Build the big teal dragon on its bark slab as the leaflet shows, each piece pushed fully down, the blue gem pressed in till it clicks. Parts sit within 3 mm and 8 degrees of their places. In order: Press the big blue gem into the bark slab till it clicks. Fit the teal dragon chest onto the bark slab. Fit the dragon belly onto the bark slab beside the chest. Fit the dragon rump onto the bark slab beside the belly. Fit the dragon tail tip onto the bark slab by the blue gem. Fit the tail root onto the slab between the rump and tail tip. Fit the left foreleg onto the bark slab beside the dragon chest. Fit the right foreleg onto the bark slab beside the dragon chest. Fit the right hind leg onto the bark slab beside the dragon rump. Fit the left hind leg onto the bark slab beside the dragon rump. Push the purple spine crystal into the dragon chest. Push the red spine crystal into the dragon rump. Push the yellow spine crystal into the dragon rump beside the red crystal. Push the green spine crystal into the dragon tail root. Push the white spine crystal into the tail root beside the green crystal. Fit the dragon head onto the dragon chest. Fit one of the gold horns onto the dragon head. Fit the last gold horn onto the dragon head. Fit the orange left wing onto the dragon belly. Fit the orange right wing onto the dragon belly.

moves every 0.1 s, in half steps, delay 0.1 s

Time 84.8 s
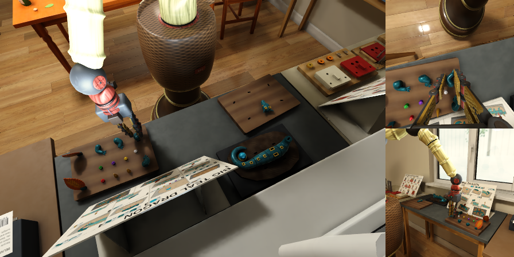C559 R443656340514599501596486524023e457507403

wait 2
R514484503
R534474502
R572470498
R606476498
R630482497
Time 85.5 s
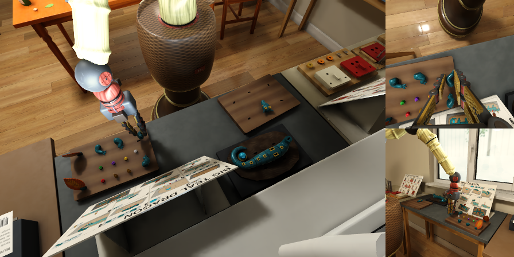C559 R450653340514599501596486524023e461504405

R638486498500498498500
R640490496
R638490496
R638492496500498498500
R640490496
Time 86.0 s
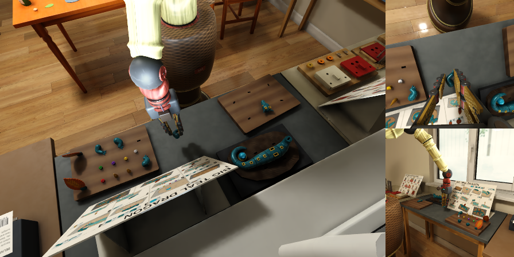C559 R484650338513599501596487524023e479501405

R640492496500496498500
R640490496
R640492496500498496500
R640490496500498496500
R640492496
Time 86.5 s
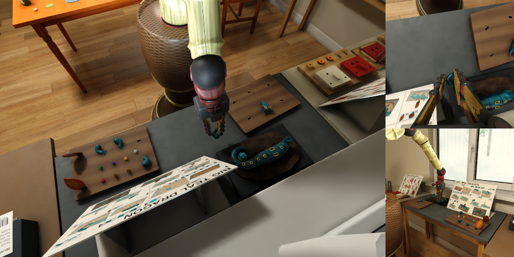C559 R519648337513599502596487527023e496502405

R640490496500498498500
R640494496
R636496494
R618506495
R594514497
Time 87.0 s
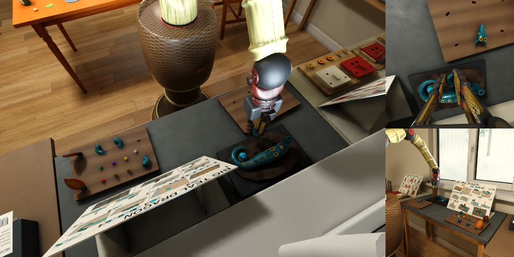C559 R555647336513599502595487528023e514506403

R554522499
R522522499
R502514500
hold
hold
